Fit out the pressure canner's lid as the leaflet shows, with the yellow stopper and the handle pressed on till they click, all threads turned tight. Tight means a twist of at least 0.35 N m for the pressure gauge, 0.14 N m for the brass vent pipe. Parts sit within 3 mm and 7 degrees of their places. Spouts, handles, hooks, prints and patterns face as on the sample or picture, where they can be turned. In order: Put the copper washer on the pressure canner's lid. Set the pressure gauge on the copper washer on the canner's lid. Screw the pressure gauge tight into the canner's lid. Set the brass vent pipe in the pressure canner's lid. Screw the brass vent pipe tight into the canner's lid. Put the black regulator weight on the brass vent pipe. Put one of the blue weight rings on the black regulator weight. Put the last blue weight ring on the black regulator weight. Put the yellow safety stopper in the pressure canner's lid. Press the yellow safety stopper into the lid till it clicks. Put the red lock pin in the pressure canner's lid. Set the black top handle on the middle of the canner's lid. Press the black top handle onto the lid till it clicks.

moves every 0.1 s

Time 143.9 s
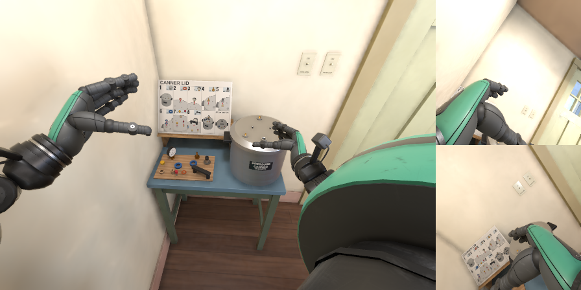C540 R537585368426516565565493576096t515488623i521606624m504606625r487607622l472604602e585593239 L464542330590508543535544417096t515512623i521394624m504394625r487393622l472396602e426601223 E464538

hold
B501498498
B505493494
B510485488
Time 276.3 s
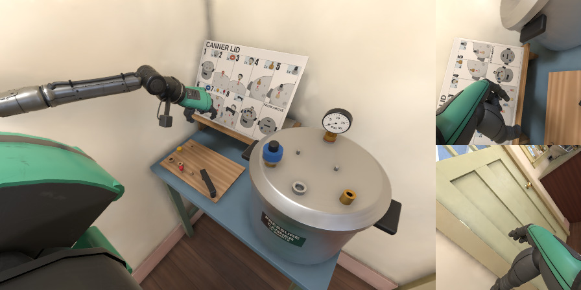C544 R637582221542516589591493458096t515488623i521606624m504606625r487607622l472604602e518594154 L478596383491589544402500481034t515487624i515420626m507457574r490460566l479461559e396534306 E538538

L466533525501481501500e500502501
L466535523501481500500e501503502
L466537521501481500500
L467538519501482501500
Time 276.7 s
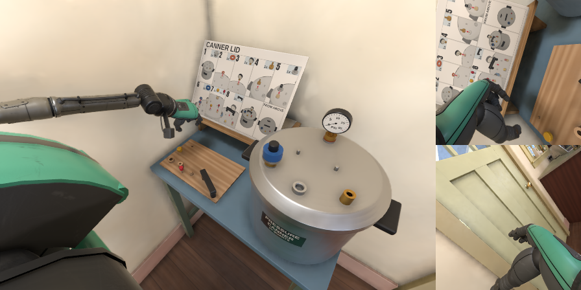C544 R637582221542516589591493458096t515488623i521606624m504606625r487607622l472604602e518594154 L463611392479589541410500455034t515487624i515420626m507457574r490460566l479461559e397535307 E538538

L470539516501484501500
L473540513501485501500
L478538510501487501500
L483534507501489500500
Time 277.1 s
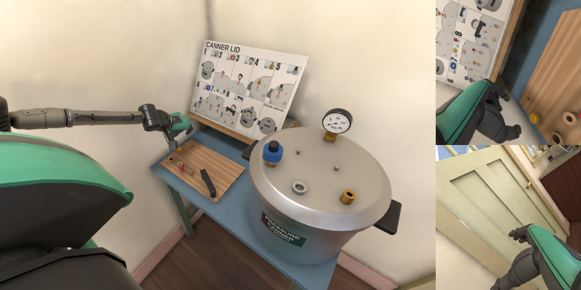C544 R637582221542516589591493458096t515488623i521606624m504606625r487607622l472604602e518594154 L452627397471588536421499439034t515487624i515420626m507457574r490460566l479461559e400539310 E538538

L489531505501491500500
L493527504501494500500
L495523503500497500500
L497517502
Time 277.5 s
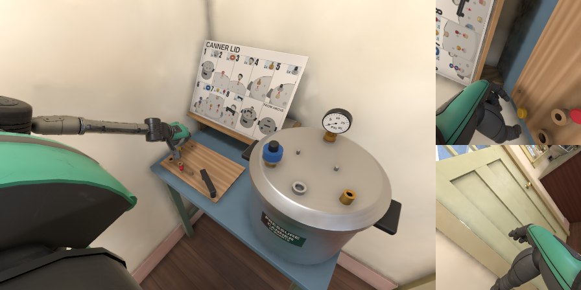C544 R637582221542516589591493458096t515488623i521606624m504606625r487607622l472604602e518594154 L449638399468588534426499433034t515487624i515420626m507457574r490460566l479461559e403543314 E538538

L499509502
hold
hold
hold
L499504500t500495500i500505500
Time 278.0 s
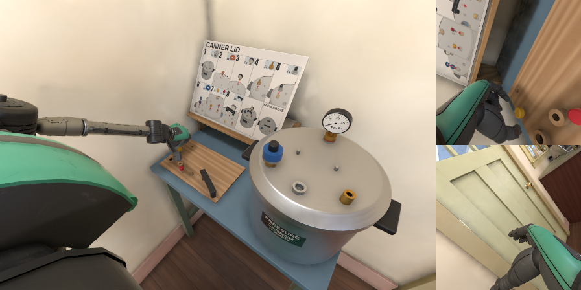C544 R637582221542516589591493458096t515488623i521606624m504606625r487607622l472604602e518594155 L449640399468588534426499433034t515487624i515420626m507457574r490460566l479461559e404544314 E538538

L498509501
L498512502i500505500
L498511503501499500500t500496500i500504500
L498510502t500498500
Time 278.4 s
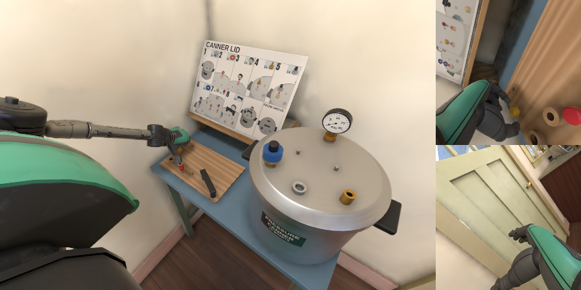C544 R637582221542516589591493458096t515488623i521606624m504606625r487607622l472604602e518594154 L448644400468588534426499432025t515482624i515426626m507457574r490460566l479461559e406546316 E538538

L499507501t500493499i500508499m500500499r500500499l500500499
L499503501t499500500i500501500m500500501r500499500l501500500
Lt500499500r500500501
Lr500500501l500500501
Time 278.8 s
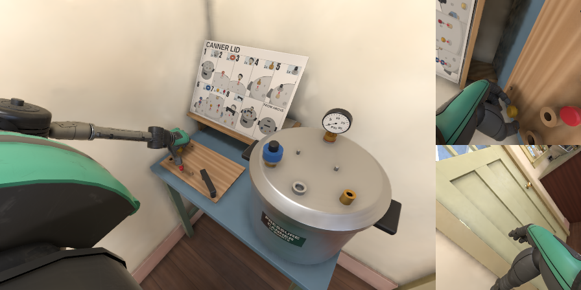C544 R637582221542516589591493458096t515488623i521606624m504606625r487607622l472604602e518594154 L447646400468588535426500432022t515479624i515428626m507457575r490460566l479461559e407547316 E538538

hold
Lt500498500i500504500
Lt500495500i500506500
L500500500t500495500
Lt500495500i500506500
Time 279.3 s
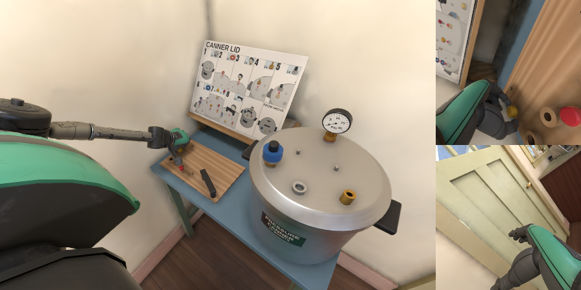C544 R637582221542516589591493458096t515488623i521606624m504606625r487607622l472604602e518594154 L447646400468588535426500432016t515476624i516432626m507457575r490460566l478461560e407547316 E538538

Lt500496500i500506500
Lt500496500i500506500
Lt499496500i500506500
Lt500497499i500505498m500500499
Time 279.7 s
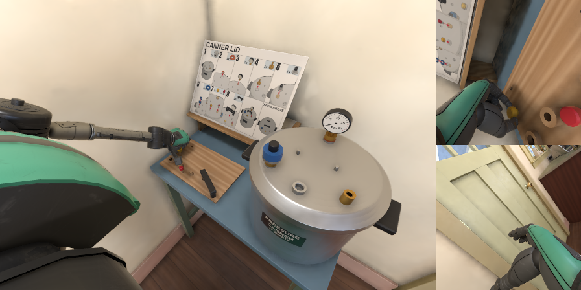C544 R637582221542516589591493458096t515488623i521606624m504606625r487607622l472604602e518594154 L447646400468588535426500432011t515473625i515437626m507457575r490460566l478461560e407547316 E538538

Lt500492498i501509497m500500497r500500498l501500498
Lt502486496i503514495r500500497
L500499500t502485496i502513496m500500497l501500497
L501492498t502484496i502514496m500500497r500500497l501500497
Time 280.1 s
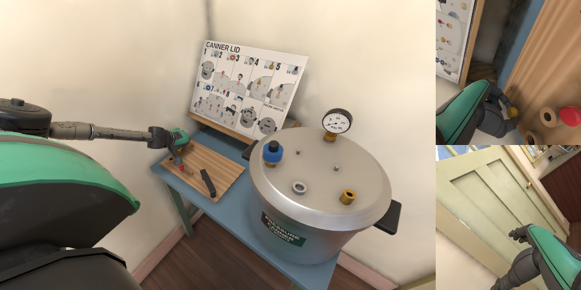C544 R637582221542516589591493458096t515488623i521606624m504606625r487607622l472604602e518594154 L447646400468588534426500432009t515472624i516439625m507457572r490460564l479461558e407547316 E538538

L503484497500501501500m500500497r500500497
L505473494500504501500m500500497r500500497l500500498
L509465490500507500500m500500497r500500497l500500498
L513459484500510500500
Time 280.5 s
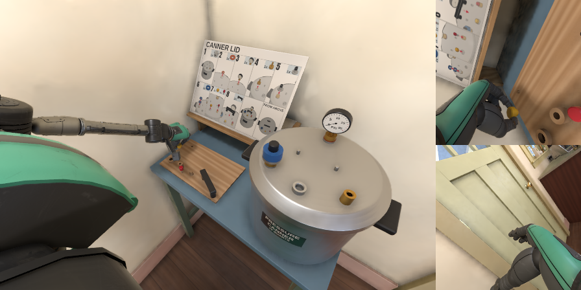C544 R637582221542516589591493458096t515488623i521606624m504606625r487607622l472604602e518594154 L450636398469588536423499436009t515472624i515439626m507456568r490460561l479461555e402542313 E538538

L517456479500512500500m500500497r500500497l500499498
L520455475499514500500
L522456473499515500500m500500497r500499498l500499498e483486480
L524458472499516500500
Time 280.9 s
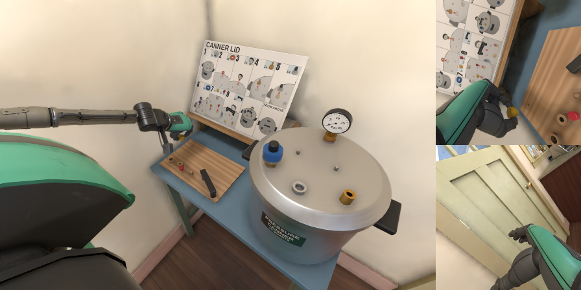C544 R637582221542516589591493458096t515488623i521606624m504606625r487607622l472604602e518594155 L458617388477588541412499452009t515472624i515439626m507456565r491460558l479460553e395535305 E538538

L525460471500517500500
L526462469500517500500m500499498r499499499l500499499
L527462469499517500500
L527463468499518500500
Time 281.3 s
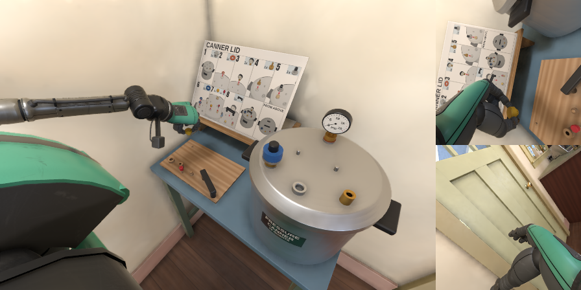C544 R637582221542516589591493458096t515488623i521606624m504606625r487607622l472604602e518594155 L469601376487588546404499474009t515472624i515439626m507456563r490459557l478459551e391530298 E538538

L527464468499518500500r500499499
L528465468499518500500
L529466467499519500500
L529467467499519500500e499504500
